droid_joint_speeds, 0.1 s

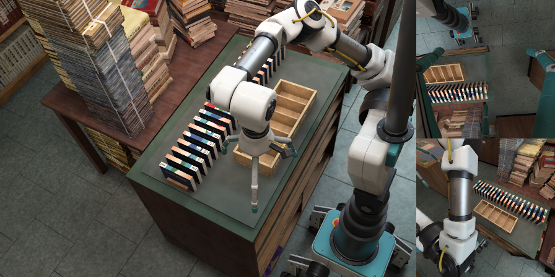R joints 139 -14 -81 72 -51 99 -142, 272 265 458, 4 0 -100, 59 81 2, 175, tips 0 -109 191, 93 54 191, -93 54 191. Torso joints 274. Base. Camera -18 717 1397, 40 -42 -81, -84 -52 -15

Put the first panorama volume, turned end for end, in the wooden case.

[0.06, 0.21, -0.49, 0.20, 0.13, -0.25, 1.41, 0.00, 0.000, -0.041, -0.012, 0.059, 0.032, -0.020, -0.060, 0.028, -0.020, -0.005, 0.000, 0.000, 0.00]
